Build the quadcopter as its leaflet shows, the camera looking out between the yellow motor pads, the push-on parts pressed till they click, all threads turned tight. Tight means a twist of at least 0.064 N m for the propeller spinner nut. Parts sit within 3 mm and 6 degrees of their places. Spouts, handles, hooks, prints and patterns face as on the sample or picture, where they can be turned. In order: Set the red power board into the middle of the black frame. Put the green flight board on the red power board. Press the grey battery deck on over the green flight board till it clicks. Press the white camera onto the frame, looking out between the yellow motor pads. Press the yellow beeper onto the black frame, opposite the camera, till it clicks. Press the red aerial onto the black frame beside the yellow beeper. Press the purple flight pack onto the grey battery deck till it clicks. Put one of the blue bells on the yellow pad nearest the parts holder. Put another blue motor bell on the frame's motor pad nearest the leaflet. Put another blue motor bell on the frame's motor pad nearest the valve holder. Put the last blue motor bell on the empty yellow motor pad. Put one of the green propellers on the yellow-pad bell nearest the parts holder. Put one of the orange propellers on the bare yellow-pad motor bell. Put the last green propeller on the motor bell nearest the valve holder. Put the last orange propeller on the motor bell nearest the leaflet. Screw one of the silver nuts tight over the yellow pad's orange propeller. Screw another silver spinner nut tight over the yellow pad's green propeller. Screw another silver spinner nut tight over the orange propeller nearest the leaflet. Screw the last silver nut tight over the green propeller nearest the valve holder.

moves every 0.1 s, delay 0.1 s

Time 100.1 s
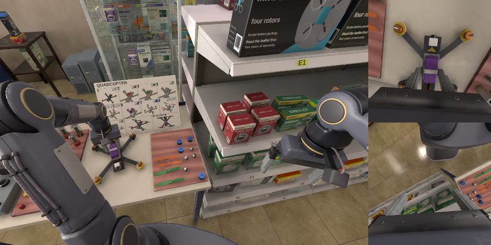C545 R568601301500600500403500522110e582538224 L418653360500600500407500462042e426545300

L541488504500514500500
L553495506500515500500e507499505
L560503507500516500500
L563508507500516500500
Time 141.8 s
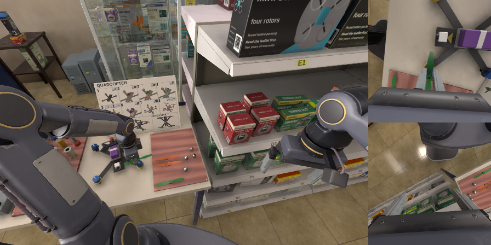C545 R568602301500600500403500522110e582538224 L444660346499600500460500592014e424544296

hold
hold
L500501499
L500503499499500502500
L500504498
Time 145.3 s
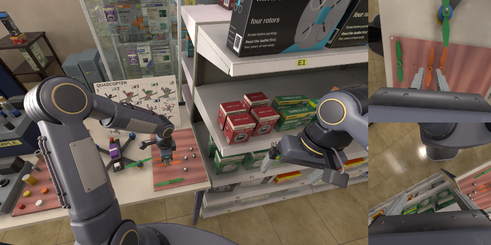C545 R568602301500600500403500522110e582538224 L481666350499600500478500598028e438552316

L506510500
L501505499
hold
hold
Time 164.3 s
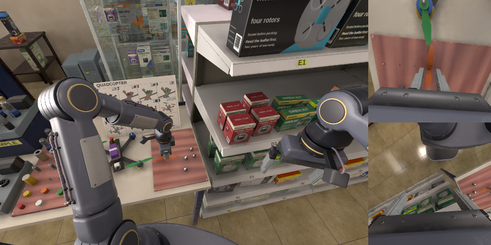C545 R568601301500600500403500522110e582538224 L477669359500600500479500598028e438555320

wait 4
L499499499
hold
hold
hold
L499506499
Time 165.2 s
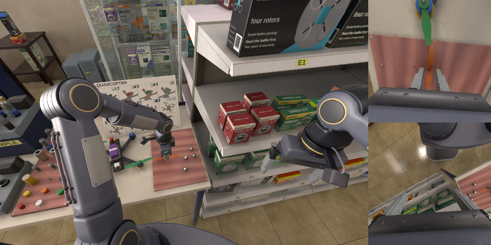C545 R568601301500600500403500522110e582538224 L477669359500600500479500598028e438555320

L500512499500501500500
L500512499
L500507499
L500503499
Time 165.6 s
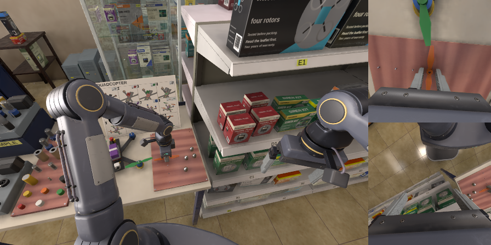C545 R568601301500600500403500522110e582538224 L477674358500600500480500598028e439557322

hold
hold
L500500499500500500472
hold
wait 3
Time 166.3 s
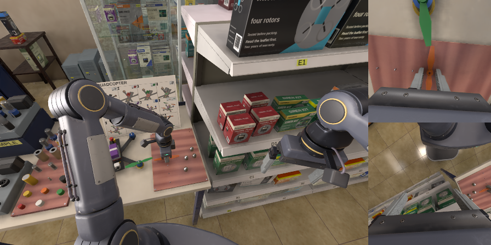C545 R568601301500600500403500522110e582538224 L477674358500600500480500598021e439557322

hold
hold
hold
L498490500
L495481502
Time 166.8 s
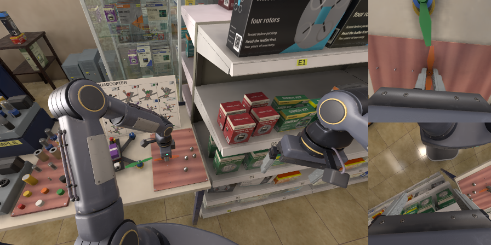C545 R568601301500600500403500522110e582538224 L477674358500600500480500598015e439556322

L488477507501498500500
L478477513500496500500
L467478521500494500500
L459481526500494500500
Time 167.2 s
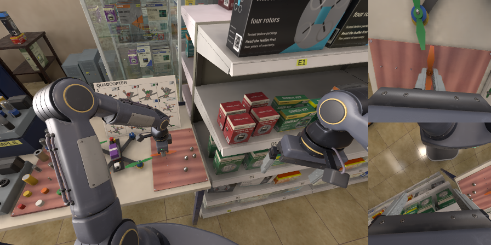C545 R568601301500600500403500522110e582538224 L470664363500600500477500597015e433553316

L453483530500494500500
L451485531500494500500
L450488531500494500500
L450490531501494500500
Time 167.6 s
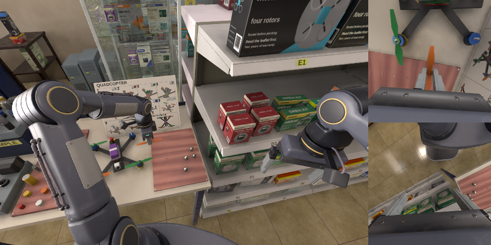C545 R568601301500600500403500522110e582538224 L451658376500600500468500595015e426555316

L454493529501495500500
L460496525501496500500
L469502519500497500500
L477507514500498500500
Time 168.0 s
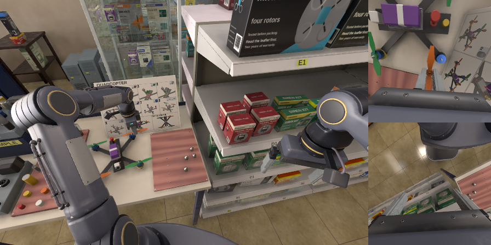C545 R568601301500600500403500522110e582538224 L432656387501600500461500592015e422561319

L488510507
L496509502
hold
L501501499
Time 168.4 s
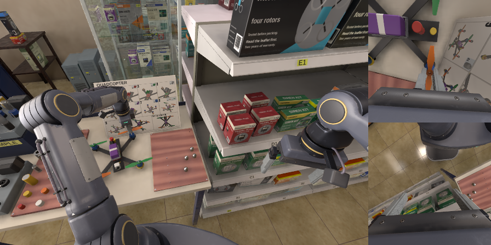C545 R568601301500600500403500522110e582538224 L428660390501600500460500592015e421564321

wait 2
L500499499
hold
L500500499500499501500
L500502499
L501504499
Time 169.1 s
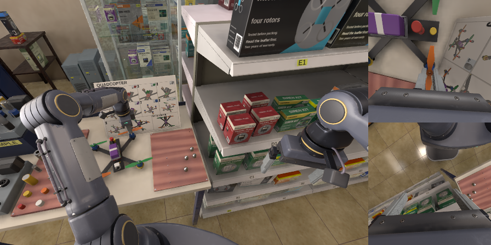C545 R568601301500600500403500522110e582538224 L428660390500600500460500591015e421564322

L501505499
L500505499
L500504499
L500504499
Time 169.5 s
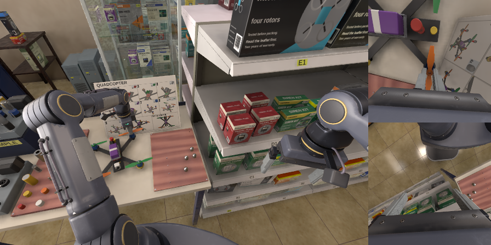C545 R568601301500600500403500522110e582538224 L428662390500600500460500591015e421565322

L500505499
L500505499
L500504499
L500503499
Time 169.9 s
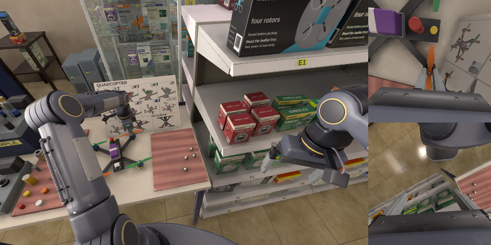C545 R568601301500600500403500522110e582538224 L428665390500600500460500591015e421566323

hold
hold
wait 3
L501499498
hold
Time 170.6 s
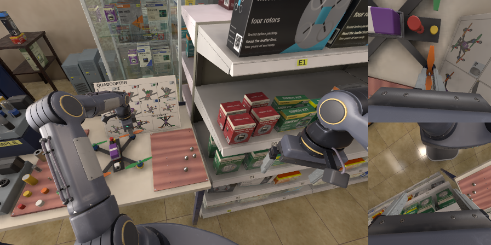C545 R568601301500600500403500522110e582538224 L428665390500600500460500591015e421567323

hold
hold
L500499499500500500510
hold
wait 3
